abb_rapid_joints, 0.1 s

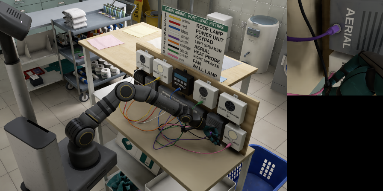R joints 15 56 -39 77 45 7 -74, 498 -463 83, -22 -70 -68, 97 -21 -9, 1, tips 13 29 106, 14 49 107, 5 37 55. Torso joints 574. Base. Camera -547 -762 1054, 68 48 -56, 57 -82 -1
MoveAbsJ [15.3,55.9,-39.1,76.6,45.1,7.1,-74.1], vmax, fine, tool0;
g_MoveTo 1.2;
Set_thumb [12.5,29.4,105.6];
Set_index [13.6,49.2,106.6];
Set_middle [5.3,37.1,55.4];
Set_torso [574.4];
Set_base [0.0,0.0,0.0];

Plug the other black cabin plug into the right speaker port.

MoveAbsJ [15.2,55.5,-39.0,77.1,44.5,7.0,-75.0], vmax, fine, tool0;
g_MoveTo 0.0;
Set_thumb [13.5,39.5,102.4];
Set_index [14.9,39.3,103.6];
Set_middle [5.2,37.0,54.9];
Set_base [0.1,-0.1,0.0];
